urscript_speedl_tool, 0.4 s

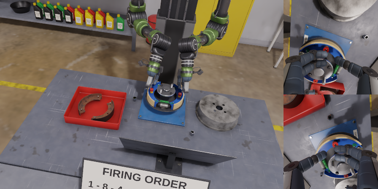R 111 818 976, 0 100 0, 39 0 92, 16, tips 0 -17 129, 12 16 130, -12 16 131. L 268 817 950, -1 100 0, 8 0 -100, 15, tips 0 16 129, 12 -16 131, -12 -15 130. Base. Camera 1821, 5 67 74, 100 -7 0

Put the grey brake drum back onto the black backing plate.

speedl(in_tool([0.000, 0.000, 0.000, 0.00, 0.00, 0.00]), a=5) # right
rq_move(224) # right
set_thumb([0.000, 0.000, 0.000]) # right
set_index([0.000, 0.000, 0.000]) # right
set_middle([0.000, 0.000, 0.000]) # right
speedl(in_tool([0.000, 0.000, 0.000, 0.00, 0.00, 0.00]), a=5) # left
rq_move(111) # left
set_thumb([0.000, 0.093, 0.045]) # left
set_index([0.000, -0.081, 0.043]) # left
set_middle([0.000, -0.082, 0.044]) # left
set_base([0.000, 0.000, 0.000])
